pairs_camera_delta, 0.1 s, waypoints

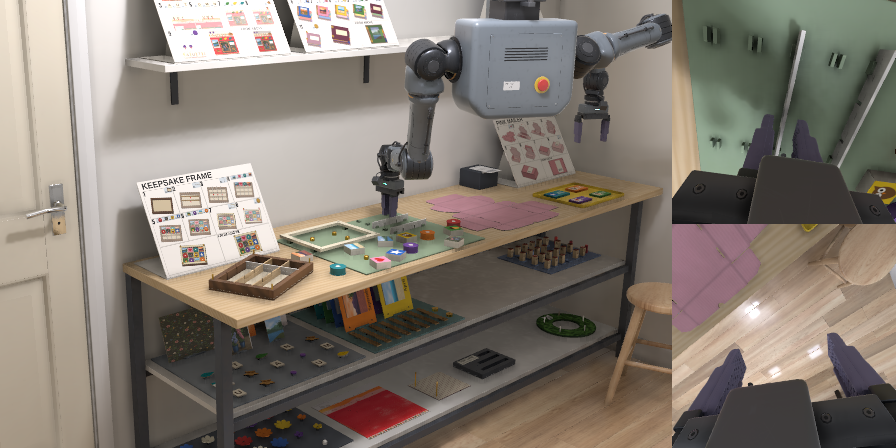R 905 -304 3203, -1 96 28, 96 -7 27, 94. L 188 -41 3178, -1 96 28, 67 21 -71, 24. Base. Camera 908, 1 -96 -28

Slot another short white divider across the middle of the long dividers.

R: position x=-1 y=+0 z=+0 | L: position x=+2 y=+7 z=+5 rotation rx=+0.4 ry=-0.5 rz=+0.3 | base forward=+0 left=-1 turn_left=+0.0
